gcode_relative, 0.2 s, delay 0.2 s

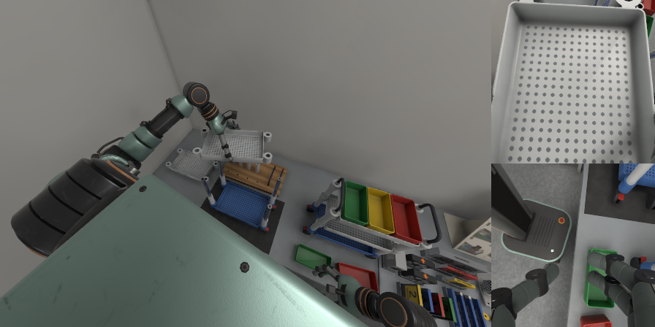R 232 -168 215, -1 42 -91, 94 32 14, 30, tips 0 -24 145, 12 23 146, -12 23 147. L 466 327 373, 17 -45 -88, -88 -47 7, 126, tips 0 88 137, 12 -86 139, -12 -88 137. Base. Head 33 55. Camera 113 42 877, 48 31 -82, 55 -84 0

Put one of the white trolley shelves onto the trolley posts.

T1 G91 G1 X0.0 Y-0.4 Z-0.1 A0.0 B0.0 C0.0 S29.7
T2 G91 G1 X-27.1 Y-30.1 Z0.9 A0.8 B-1.1 C-5.4 S126.1
